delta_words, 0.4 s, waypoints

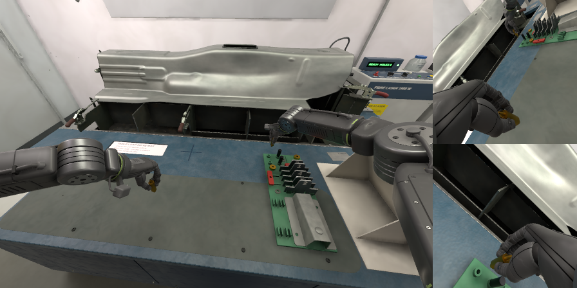R 257 466 575, 0 100 0, 11 0 99, 8, tips 12 29 104, 20 48 105, 4 50 105, -8 35 48, -18 34 44. L -186 395 285, 0 100 0, -51 0 -86, 8, tips 12 -28 105, 19 -48 105, 4 -50 106, -8 -36 47, -18 -35 43. Base. Head 0 40. Camera 1331, 0 65 76, 100 0 0

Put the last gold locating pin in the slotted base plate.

R left 17 up 59 near 70 ccw 9 close 8t503517493i498491496m501492496r500500500l500501499 L right 0 close 8t503482493i498511495m500510495r500501500l500500500 B500500500 E501500
